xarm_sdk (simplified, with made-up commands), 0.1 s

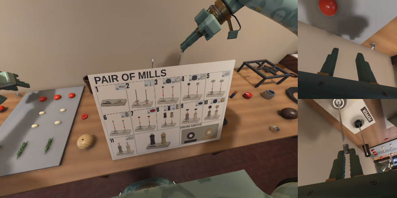R 570 -224 241, 21 57 -80, -94 35 0, 11. L 618 531 84, 59 14 -80, -25 97 -1, 37. Base. Head -9 51. Camera 164 -12 432, 62 -10 -77, -16 -99 0
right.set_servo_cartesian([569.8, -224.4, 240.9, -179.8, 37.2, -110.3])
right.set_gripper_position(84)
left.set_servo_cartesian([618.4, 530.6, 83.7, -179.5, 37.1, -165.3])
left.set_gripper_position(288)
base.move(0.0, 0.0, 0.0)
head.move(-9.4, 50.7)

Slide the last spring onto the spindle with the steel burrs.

right.set_servo_cartesian([569.9, -224.5, 240.8, -179.8, 37.2, -110.3])
right.set_gripper_position(3)
left.set_servo_cartesian([621.4, 572.9, 65.1, -179.5, 37.1, -156.8])
base.move(0.1, 0.0, 0.0)
head.move(-9.3, 50.7)
